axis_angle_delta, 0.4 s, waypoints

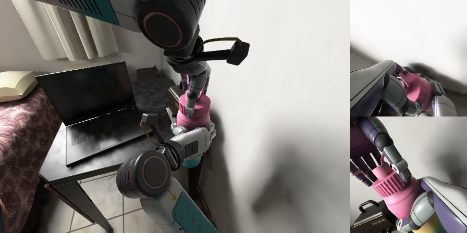R 452 144 882, 81 46 -37, 49 -87 0, 81, tips 14 5 123, 21 103 117, 3 98 123, -13 100 120, -28 102 98. L 447 134 967, -3 -1 -100, -100 -6 3, 71, tips 16 -5 123, 21 -92 122, 4 -89 123, -13 -83 120, -28 -85 105. Camera 160 41 1170, 68 36 -64, 47 -88 0

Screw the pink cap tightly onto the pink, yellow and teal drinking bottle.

right position: -0.1 -0.1 0.1; rotation: -0.14 0.47 0.87 0.1; gripper: 6.5; thumb: 0.1 3.9 -0.8; index: 0.1 -0.5 0.1; middle: 0.1 -2.0 0.0; ring: 0.1 -0.9 0.2; little: 0.0 0.0 0.0
left position: -0.1 0.1 -0.1; rotation: -0.02 -0.02 -1.00 30.2; gripper: 5.6; thumb: 0.0 -4.3 -1.1; index: -0.2 2.3 0.1; middle: 0.1 1.6 -0.2; ring: 0.0 0.2 0.0; little: 0.0 0.0 0.0
